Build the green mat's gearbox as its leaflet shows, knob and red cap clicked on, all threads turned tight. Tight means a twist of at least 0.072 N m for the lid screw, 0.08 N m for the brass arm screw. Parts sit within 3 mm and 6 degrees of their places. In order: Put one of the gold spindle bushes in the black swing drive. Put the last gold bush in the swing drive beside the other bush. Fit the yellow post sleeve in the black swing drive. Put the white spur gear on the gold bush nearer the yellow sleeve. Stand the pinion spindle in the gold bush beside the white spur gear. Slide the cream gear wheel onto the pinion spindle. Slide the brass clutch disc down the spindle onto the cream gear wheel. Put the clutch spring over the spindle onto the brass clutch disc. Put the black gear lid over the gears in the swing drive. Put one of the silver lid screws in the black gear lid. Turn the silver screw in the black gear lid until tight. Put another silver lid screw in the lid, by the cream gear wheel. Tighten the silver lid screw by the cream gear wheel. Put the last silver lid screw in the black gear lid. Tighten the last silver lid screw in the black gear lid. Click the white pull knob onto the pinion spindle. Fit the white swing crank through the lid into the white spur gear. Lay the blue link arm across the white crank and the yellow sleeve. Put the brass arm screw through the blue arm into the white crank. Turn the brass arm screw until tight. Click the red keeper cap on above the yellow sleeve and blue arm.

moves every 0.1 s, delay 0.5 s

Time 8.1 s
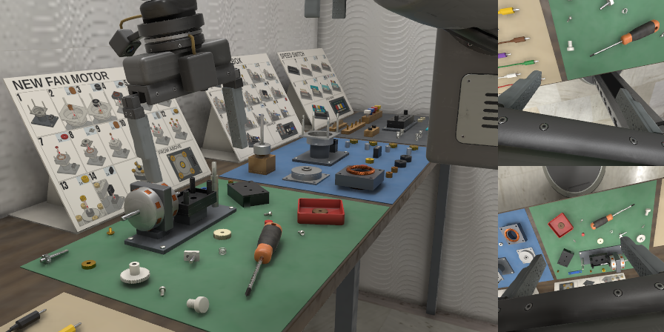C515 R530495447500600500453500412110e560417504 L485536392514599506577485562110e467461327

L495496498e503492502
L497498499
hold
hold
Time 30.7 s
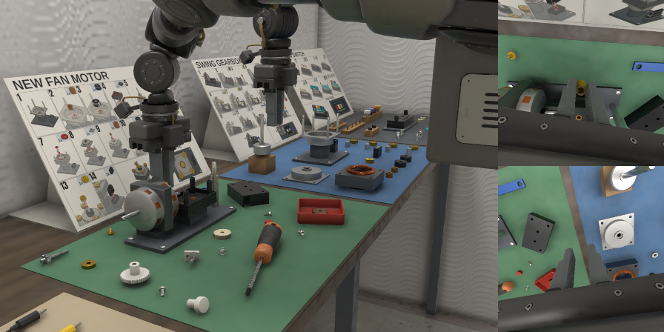C515 R516550524500600500550500586019e567458549 L463570479499600500565500576015e484483423

L507510502
hold
hold
hold
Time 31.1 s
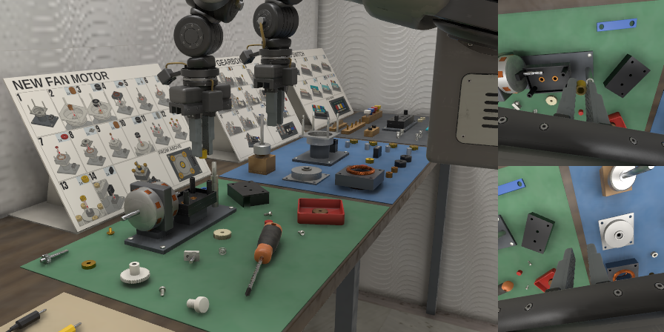C515 R516550524500600500550500586019e567458549 L481555484500600501575500566015e487470424

L501499499
hold
hold
L500501500
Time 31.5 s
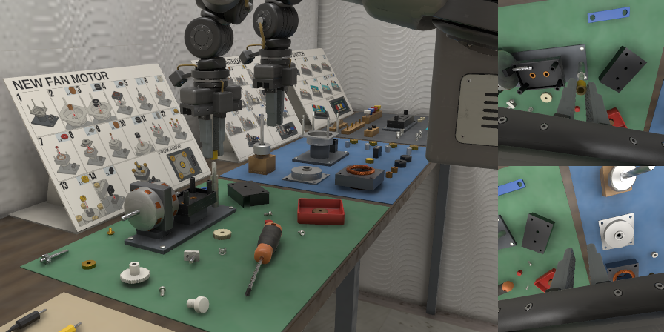C515 R516550524500600500550500586019e567458549 L484558485500600499577500564015e489470426

L500501501
L501502501
L500503501
L500504500
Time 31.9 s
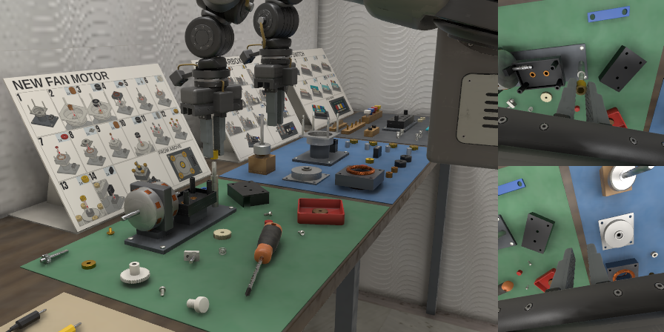C515 R516550524500600500550500586019e567458549 L484557485500600500577500564015e489470426

L500504500
L500504499
L500505499
L500506500
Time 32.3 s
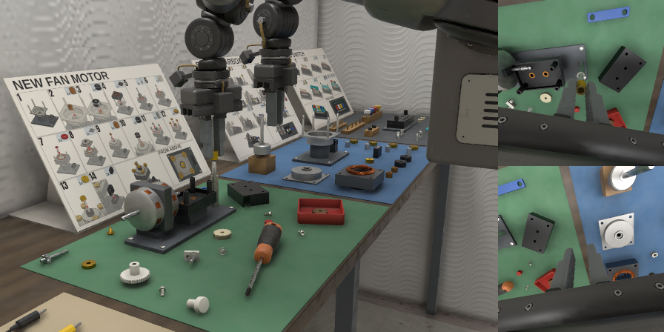C515 R516550524500600500550500586019e567458549 L484558485500600500577500564015e489470426

L500507500
L500507500
L500507500
L500506500
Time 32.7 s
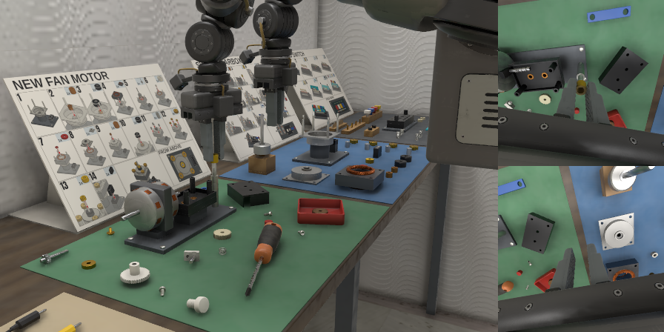C515 R516550524500600500550500586019e567458549 L484560485500600500577500564015e489471426

L500506500
L500506500
L500507500
L500507500
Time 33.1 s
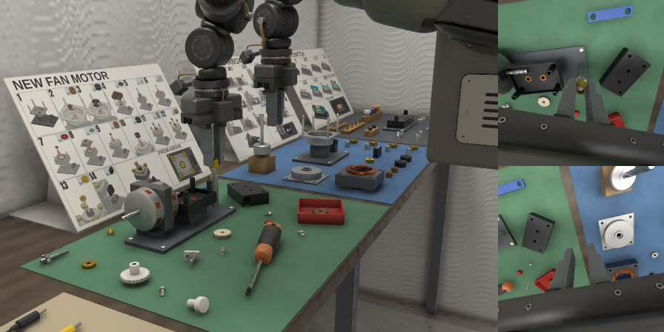C515 R516550524500600500550500586019e567458549 L484562485500600500577500564015e489473426

hold
hold
hold
L500500500501500500510
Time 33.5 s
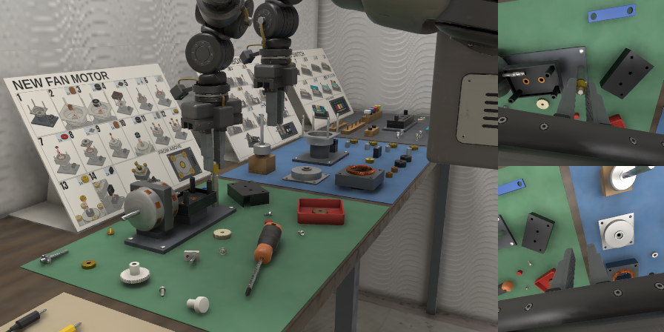C515 R516550524500600500550500586019e567458549 L484564485500600500577500564015e489475427

L500500500501500500508
hold
hold
hold
hold
